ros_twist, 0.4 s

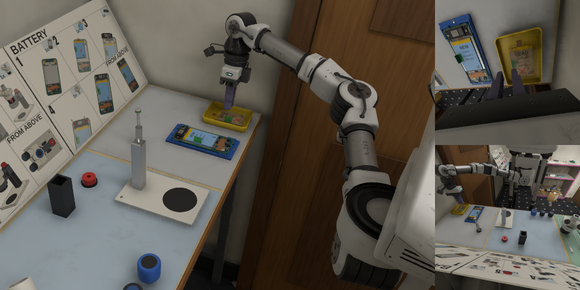R 715 -385 935, -5 15 -99, 21 -96 -15, 18. Base. Camera 281 561 1577, 34 -72 -61, -86 -50 10

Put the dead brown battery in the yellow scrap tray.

twist: {linear: {x: 0.005, y: 0.025, z: 0.130}, angular: {x: -0.33, y: -0.10, z: 0.00}}
gripper: {position: 0.087}
cmd_vel: {linear: {x: 0.000, y: 0.000}, angular: {z: 0.000}}
